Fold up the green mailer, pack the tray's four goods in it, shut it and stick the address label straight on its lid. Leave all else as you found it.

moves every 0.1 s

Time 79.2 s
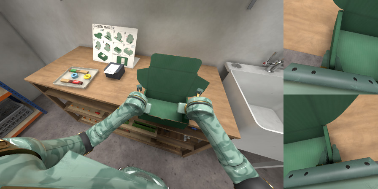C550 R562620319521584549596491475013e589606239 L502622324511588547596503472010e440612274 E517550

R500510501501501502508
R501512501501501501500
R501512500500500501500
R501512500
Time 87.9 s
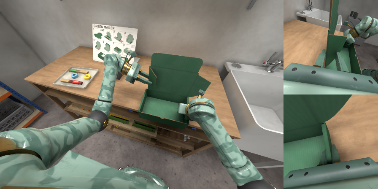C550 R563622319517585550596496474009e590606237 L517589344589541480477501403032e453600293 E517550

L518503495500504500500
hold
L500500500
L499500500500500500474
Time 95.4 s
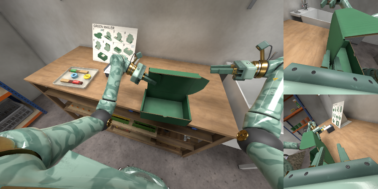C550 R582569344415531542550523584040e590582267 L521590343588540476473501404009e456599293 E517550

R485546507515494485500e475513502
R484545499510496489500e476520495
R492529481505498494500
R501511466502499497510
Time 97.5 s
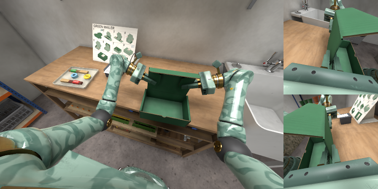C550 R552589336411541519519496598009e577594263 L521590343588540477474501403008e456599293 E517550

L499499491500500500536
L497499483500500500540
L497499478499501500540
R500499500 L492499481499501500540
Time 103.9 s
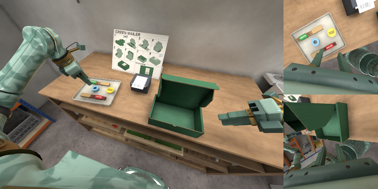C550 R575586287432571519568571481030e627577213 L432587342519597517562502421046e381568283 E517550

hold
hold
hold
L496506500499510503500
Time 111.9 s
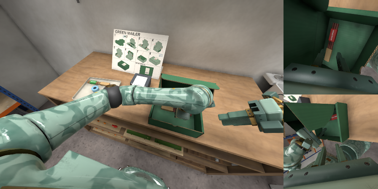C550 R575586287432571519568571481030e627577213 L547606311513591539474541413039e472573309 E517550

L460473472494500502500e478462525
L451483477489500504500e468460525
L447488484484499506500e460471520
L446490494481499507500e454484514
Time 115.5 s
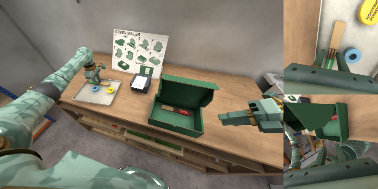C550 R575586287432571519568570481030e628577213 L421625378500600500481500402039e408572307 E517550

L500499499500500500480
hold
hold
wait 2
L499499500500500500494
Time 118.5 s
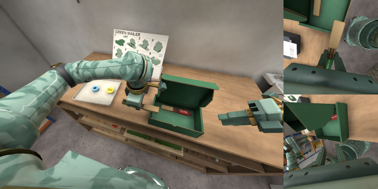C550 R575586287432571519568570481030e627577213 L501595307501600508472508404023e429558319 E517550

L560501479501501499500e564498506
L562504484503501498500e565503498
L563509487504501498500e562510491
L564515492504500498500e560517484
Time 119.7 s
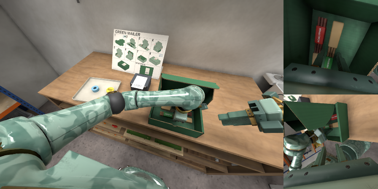C550 R575586287432571519568570481030e628577213 L547623309504599515472516405039e474580304 E517550

hold
hold
L499500500
hold
hold
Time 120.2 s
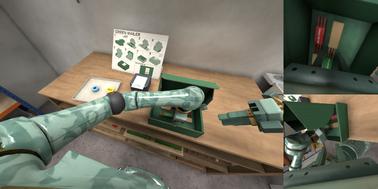C550 R575586287432571519568571481030e627577213 L548623309504599515472516405039e474581304 E517550

hold
L499485497
L498470494
L495460486
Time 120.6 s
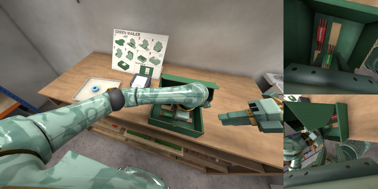C550 R575586287432571519568571481030e627577213 L547615307504599516472516405039e474577306 E517550

L488457479499500500500
L475461481
L462468487
L454477494497500501500e464479520
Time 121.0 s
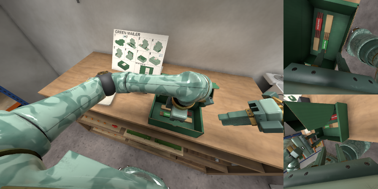C550 R575586287432571519568571481030e627577213 L535600300505599515471516405039e467564315 E517550

L450483500496500502500e457485516
L448487505495500502500e453488513
L448490509495500502500e449491509
L446494512496498500500e443497503
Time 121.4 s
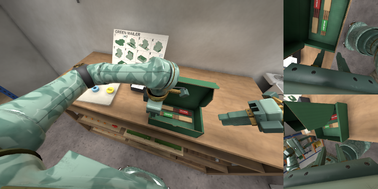C550 R575586287432571519568571481030e627577212 L512595303504600509471510405039e447560320 E517550

L444497516497495498500e436503496
L446499521497493497500e436508489
L449499528498492496500e438510482
L453500535498492495500
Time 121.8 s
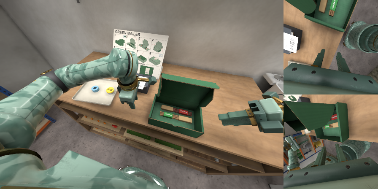C550 R575586287432571519568571481030e627577212 L490595314510599506482508402039e420563316 E517550

L455500539497492495531
L458500541497491495500
L459500541498491495500e467505478
L458500541498492495500e473504480
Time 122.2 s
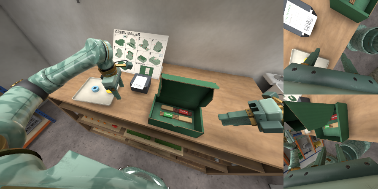C550 R575586287432571519568571481030e627577213 L472595331517598503495504400070e401566305 E517550

L458502540498492495500e478502483
L459506540498491495500e484504485
L460513540499491495500
L464524536499494497500
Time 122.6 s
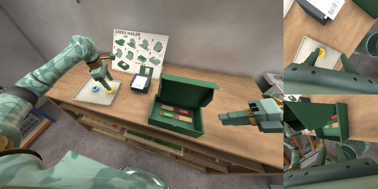C550 R575586287432571519568571481030e628577213 L455599349525597502507500400070e394567299 E517550

L469532530500496498500
L481523519
L494508506
hold
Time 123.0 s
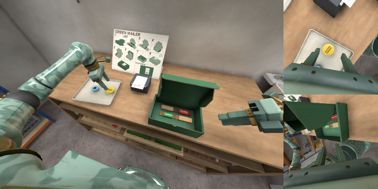C550 R575586287432571519568570481030e628577213 L448607355526597502509500400070e394571296 E517550

hold
hold
hold
L497516502500501500500
L494531505
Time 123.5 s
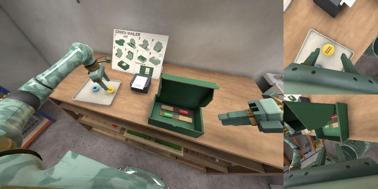C550 R575586287432571519568571481030e627577213 L448609356526597503509500400070e394573296 E517550

L495533504500501500500
L498527501
L499521500
L500514500e505510497
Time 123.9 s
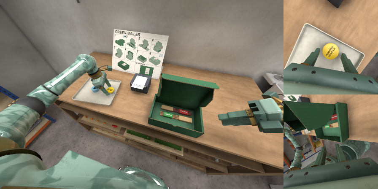C550 R575586287432571519568571481030e628577213 L446622357526597502508500400070e396578294 E517550

L500507500
hold
hold
L500499499500500500475
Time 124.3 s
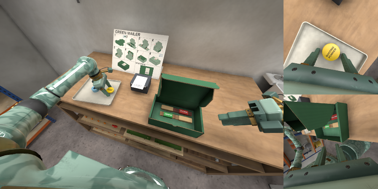C550 R575586287432571519568570481030e628577213 L446624357526597502508500400070e397580293 E517550

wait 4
L500500500500500500492
hold
hold
L500487500
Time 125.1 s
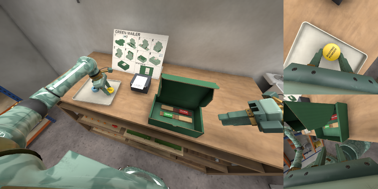C550 R575586287432571519568571481030e628577213 L446624357526597502508500400050e397580293 E517550

L501472499
L506457493500497501500
L513448487499494501500
L520449480498487501500
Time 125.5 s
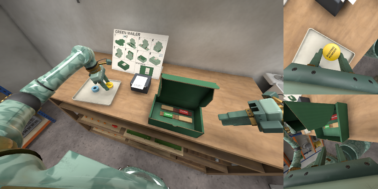C550 R575586287432571519568571481030e628577213 L449607354524597504513501401050e394571296 E517550

L525459474497481501500
L532474467497478502500
L538488462497477502500
L541496460497477502500e514496514
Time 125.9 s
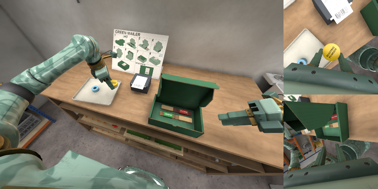C550 R575586287432571519568570481030e628577213 L463595341519598508543499410050e393563300 E517550

L541499459497477502500e522497518
L541500459497477502500e526495521
L542499459497477502500e533492524
L542499459497477502500e540489526
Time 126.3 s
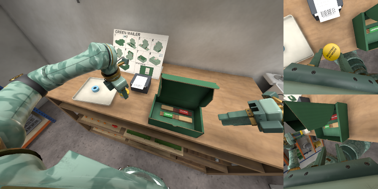C550 R575586287432571519568570481030e628577213 L480595324513599510571498430050e404561309 E517550

L543500459497477502500e546486527
L545500462497477502500e554483525
L548499468497478502500e561482521
L553499474498481502500e565484516
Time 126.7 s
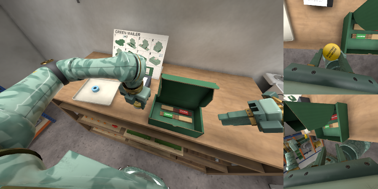C550 R575586287432571519568570481030e628577213 L499595308505599509591500458050e427554320 E517550

L555501481499485501500e565489508
L557504488502491499500e561496501
L556506493505497497500e555504495
L555508492507500496500e553508491
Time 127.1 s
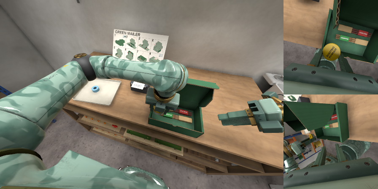C550 R575586287432571519568570481030e627577213 L520596303502599511596501471050e454551321 E517550

L555509490507501497500e552510486
L555510488506501497500
L552513487504501497500
L540527490
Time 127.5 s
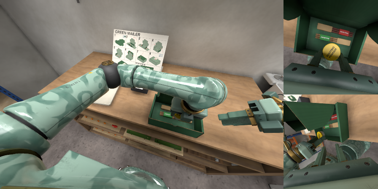C550 R575586287432571519568570481030e627577213 L546602298505598520596501471050e476555314 E517550

L525540494501500499500e518534480
L512542497e506535485
L503536498e498528490
L500528500
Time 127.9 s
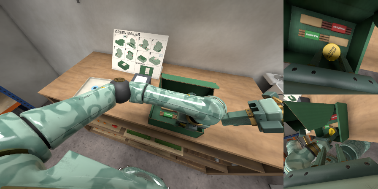C550 R575586287432571519568570481030e627577213 L553618296506598521596501471050e481567307 E517550

L500520501500501499513
L499513500
hold
hold
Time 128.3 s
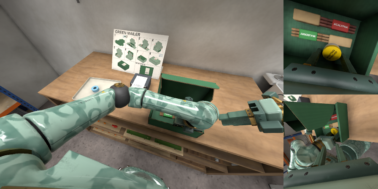C550 R575586287432571519568571481030e627577212 L553623296507597521596500471063e480571306 E517550

hold
hold
hold
L499486496
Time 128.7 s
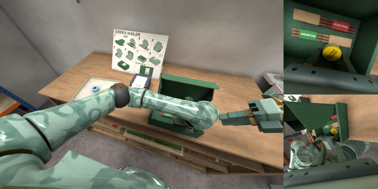C550 R575586287432571519568571481030e627577213 L553623296507598521596500471063e480571306 E517550

L497470493
L493456492
L486449493
L470458501e480468520
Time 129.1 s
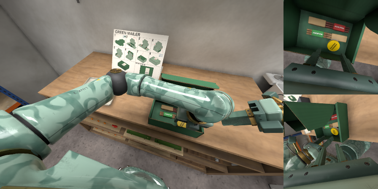C550 R575586287432571519568571481030e627577213 L548604293507597521595499470063e479559311 E517550

L454472511498499501500e461479523
L445482517495499502500e449487523
L444488517493500503500e445492518
L443490516492500504500e443494513
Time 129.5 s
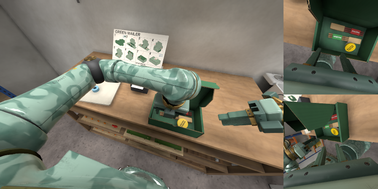C550 R575586287432571519568571481030e627577212 L525597300505599514596499471063e459553320 E517550

L442490515492500503500e441494508
L439493515e438496502
L437497517500499501500e434499496
L438499523502498501500e433502489
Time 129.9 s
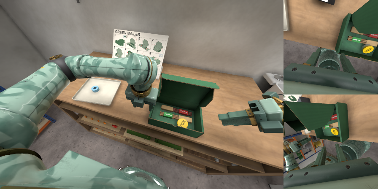C550 R575586287432571519568571481030e628577212 L499595307504599510596499472063e432552321 E517550

L440500529503497501500e434504482
L442501534503497501500e437503477
L444501536503497500503e443504472
L444500538503497500500e447503469
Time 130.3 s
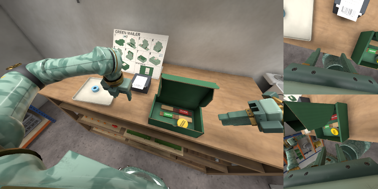C550 R575586287432571519568571481030e627577212 L478595320504599514597499475066e404554311 E517550

L445499537504498500500e455500468
L444500537504498500500
L445500537504497500500
L445500538504497500500
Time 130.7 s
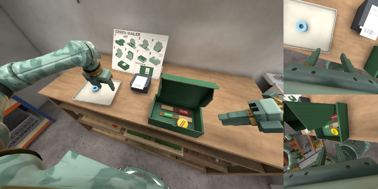C550 R575586287432571519568571481030e628577213 L452595338505598519598499479066e387553297 E517550

L446500538504497500500
L446504537504497500500
L447511535504498500500
L452524533503498500500
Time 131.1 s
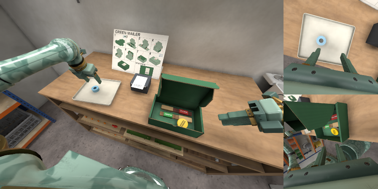C550 R575586287432571519568571481030e628577213 L429599354505597524598500482066e378550288 E517550

L458532529
L475523517
L492508505
hold
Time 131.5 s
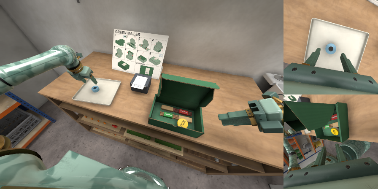C550 R575586287432571519568570481030e628577213 L420607361504597525599500483066e378552286 E517550

L501500499
L500503500
L501517499500501500500
L502530498
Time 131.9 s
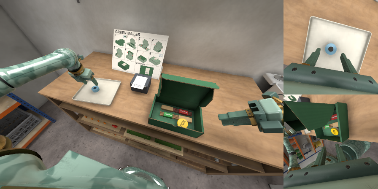C550 R575586287432571519568570481030e628577213 L420612360504597525598500482066e378552286 E517550

L501532499501501500500
L500527500
L500520500
L500514499
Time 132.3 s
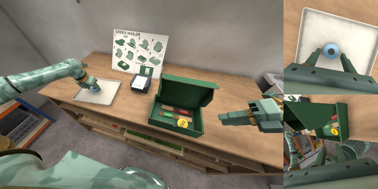C550 R575586287432571519568570481030e628577213 L421623360505597526598500482066e379556286 E517550

L500507499
L500502499
hold
L500500500500500500474
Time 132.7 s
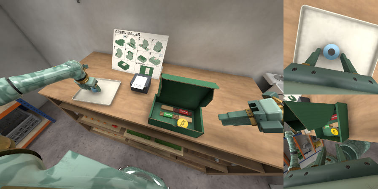C550 R575586287432571519568570481030e628577213 L421624360505597526598500482064e379557286 E517550

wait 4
L500499499500500500492
hold
hold
hold
L500487500
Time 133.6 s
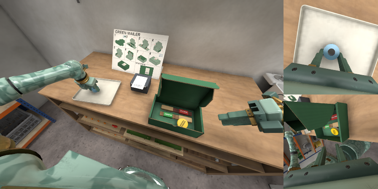C550 R575586287432571519568570481030e628577213 L421624360505597526598500482046e379557286 E517550

L501472499
L507456495
L515447489499501500500
L526449482498501500500
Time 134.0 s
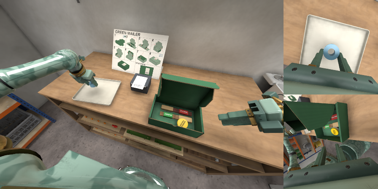C550 R575586287432571519568570481030e628577213 L424607358505597526598500481046e378552286 E517550

L535457475497502500500
L543475470496502501500
L549490466496502501500
L553498464496502500500
